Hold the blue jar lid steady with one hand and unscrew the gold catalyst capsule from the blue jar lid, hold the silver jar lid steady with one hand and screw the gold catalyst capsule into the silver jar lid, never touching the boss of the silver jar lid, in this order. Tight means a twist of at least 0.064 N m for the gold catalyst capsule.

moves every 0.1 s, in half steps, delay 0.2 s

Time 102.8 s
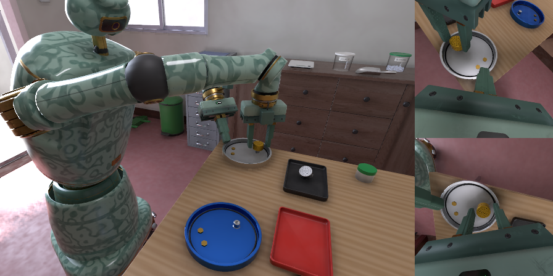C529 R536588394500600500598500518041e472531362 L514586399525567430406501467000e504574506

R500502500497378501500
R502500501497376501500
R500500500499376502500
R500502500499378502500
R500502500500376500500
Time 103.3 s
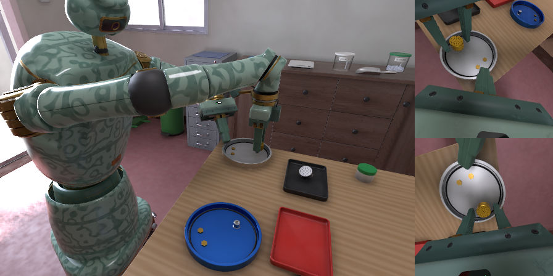C529 R536588394500600500528500596041e473537360 L514586399525567430406501467000e504574506

R502502501498378499500
R503502499498376499500
R500502500497378501500
R500502500497378501500
R502502501499378502500
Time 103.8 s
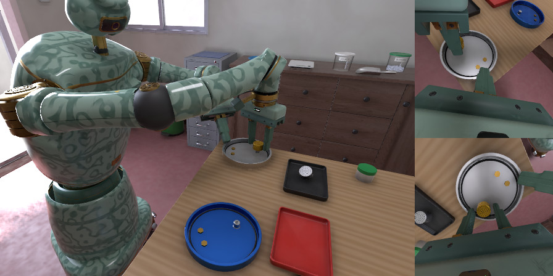C529 R536588394500600500425500566041e474544359 L514586399525567430406501467000e504574506

R502500501499378502500
R500502500498378499500
R500502500498376499500
R500500500500376500500
R502500501499376502500
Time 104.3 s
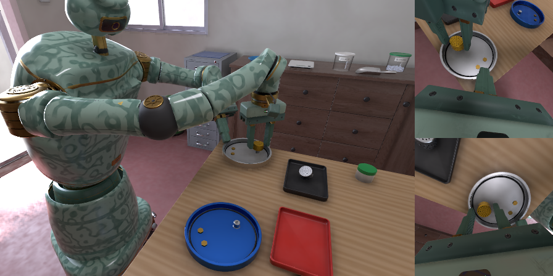C529 R536588394500600500404500473041e475550361 L514586399525567430406501467000e504574506

R502502501498376499500
R500502500498378499500e502512505
R500502500498376499500e500504500
R501500498499378502500e499500502
R500500500499376502500e501500503
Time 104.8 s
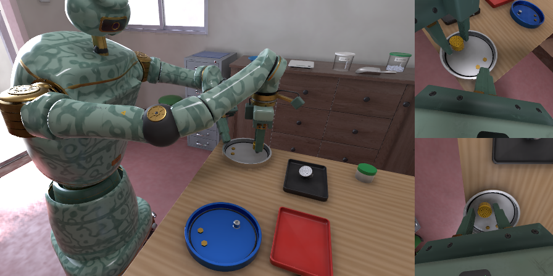C529 R536588394500600500495500400041e475556363 L514586399525567430406501467000e504574506

R502500501500376500500
R502500501500396500475
R500502500500442500500
R500502500500482500500
hold
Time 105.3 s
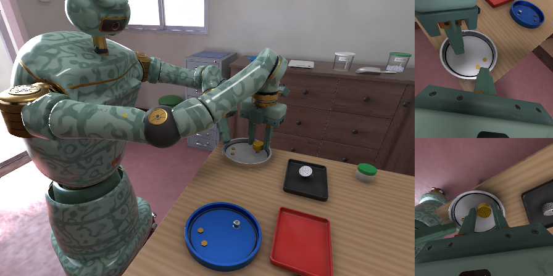C529 R536588394500600500582500443029e475557364 L514586399525567430406501467000e504574506

R500502500500520500500
R500502500500566500500
R500502500500604500500
R500502500500622500500
R500502500500624500500
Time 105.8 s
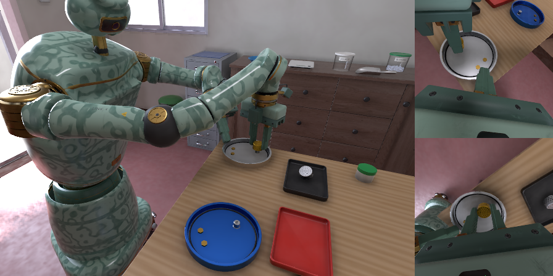C529 R536588394500600500564500423028e475557364 L514586399525567430406501467000e504574506

R499502502501624498500
R499502502503626499500
R499502502503626499500
R499502502502626501500
R501502503503624499500
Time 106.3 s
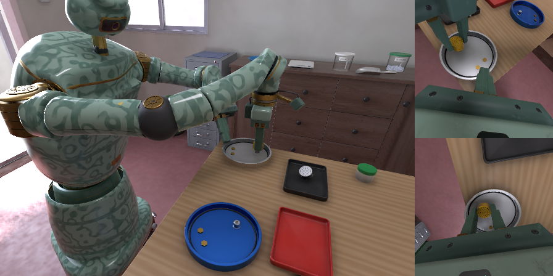C529 R536588394501600500470500405028e475550361 L514586399525567430406501467000e504574506

R501502503503624499500
R501502503503626499500
R501502503503624499500e495470496
R503502503501622498500
R504502501501624496500
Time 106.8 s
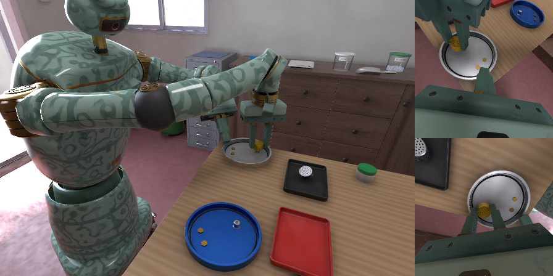C529 R536588394500600499401499487028e474544360 L514586399525567430406501467000e504574506

R504502501501624496500
R503502499501622498500
R503502499501622498500
R504502499499624497500e494470506
R505502498501624498500
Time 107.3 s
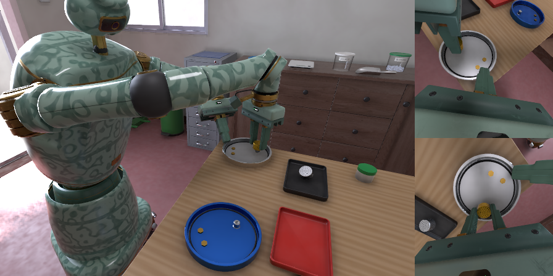C529 R536588395499600500455499589028e473538360 L514586399525567430406501467000e504574506

R505502498501622498500e497484503
R503502497499624497500e499498497
R504502495499624497500
R504502495501624498500e500494500
R504502495501622498500
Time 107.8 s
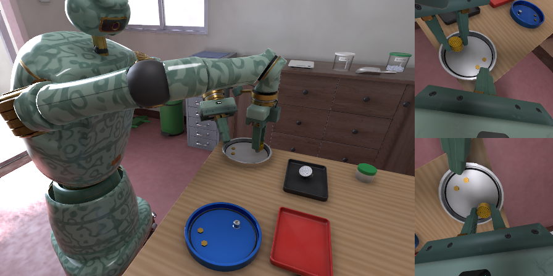C529 R536588395499600500561500579028e472533361 L514586399525567430406501467000e504574506

R503502497501624498500
R503502497501606498500
R503502497501558498500
R501502496
R501502496498502499500
